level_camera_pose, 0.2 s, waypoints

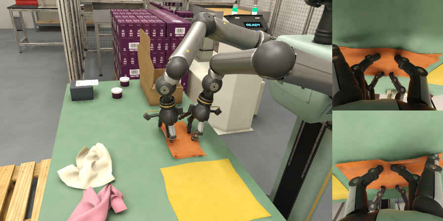R 41 570 819, 12 99 6, -26 -3 97, 15, tips 0 -19 143, 23 92 138, 0 13 144, -23 95 135. L 131 568 845, -25 97 -4, 26 3 -96, 31, tips 0 25 144, 23 -102 129, 0 -24 146, -23 -102 129. Base. Camera 587, 2 48 88, 100 -4 0
R510643455512599506474497597015t500500500i500500500m500500500r500500500 L533642461475597496526503404031t500500500i500500500m500500500r500500500 B500500500

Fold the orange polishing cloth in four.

R510643455512599507474497597000t500516495i500502499m500480490r500496503 L533643461476597497526504404024t500496500m500504500
